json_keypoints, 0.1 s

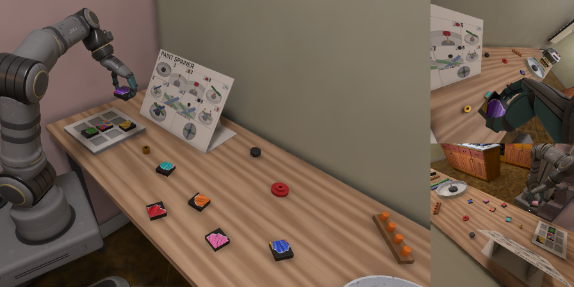R 379 181 1098, 0 16 -99, 51 -85 -14, 43, tips 14 11 104, 17 67 105, 4 67 105. Base. Camera 139 -712 1556, 44 67 -60, 85 -53 2
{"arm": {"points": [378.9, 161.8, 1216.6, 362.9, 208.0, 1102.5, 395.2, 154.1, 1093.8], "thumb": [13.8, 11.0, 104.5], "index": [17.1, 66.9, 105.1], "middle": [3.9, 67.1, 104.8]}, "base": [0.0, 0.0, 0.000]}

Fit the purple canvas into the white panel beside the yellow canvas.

{"arm": {"points": [370.9, 168.4, 1221.5, 358.9, 207.1, 1105.9, 383.0, 165.2, 1099.7], "thumb": [14.9, 27.2, 101.7], "index": [17.6, 56.8, 104.5], "middle": [4.3, 61.5, 103.4]}}
